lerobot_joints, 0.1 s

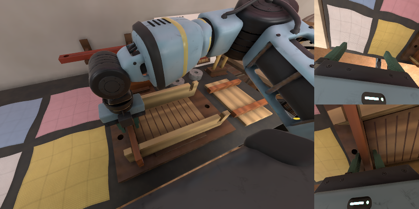R joints 142 16 -101 109 103 -79 91, 430 -10 77, 1 0 -100, 0 -100 0, 36. L joints 25 124 25 108 125 -89 29, 433 394 243, 0 0 -100, 0 -100 0, 110. Torso joints 263. Base. Head -22 50. Camera 228 -29 409, 60 -24 -77, -37 -93 0
{"right_j1.pos": 142.2, "right_j2.pos": 15.5, "right_j3.pos": -100.9, "right_j4.pos": 109.4, "right_j5.pos": 102.6, "right_j6.pos": -79.1, "right_j7.pos": 90.9, "right_grip.pos": 32, "left_j1.pos": 24.7, "left_j2.pos": 123.9, "left_j3.pos": 25.1, "left_j4.pos": 108.2, "left_j5.pos": 125.0, "left_j6.pos": -89.5, "left_j7.pos": 29.0, "left_grip.pos": 100, "t1.pos": 263.4, "forward.pos": 0.0, "left.pos": 0.0, "turn_left.pos": 0.0, "pan.pos": -21.9, "tilt.pos": 50.0}

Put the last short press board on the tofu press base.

{"right_j1.pos": 142.6, "right_j2.pos": 15.6, "right_j3.pos": -100.4, "right_j4.pos": 109.3, "right_j5.pos": 103.1, "right_j6.pos": -79.6, "right_j7.pos": 90.9, "right_grip.pos": 32, "left_j1.pos": 24.7, "left_j2.pos": 123.9, "left_j3.pos": 25.1, "left_j4.pos": 108.2, "left_j5.pos": 125.0, "left_j6.pos": -89.5, "left_j7.pos": 29.0, "left_grip.pos": 100, "t1.pos": 263.4, "forward.pos": 0.0, "left.pos": 0.0, "turn_left.pos": 0.0, "pan.pos": -21.9, "tilt.pos": 50.0}
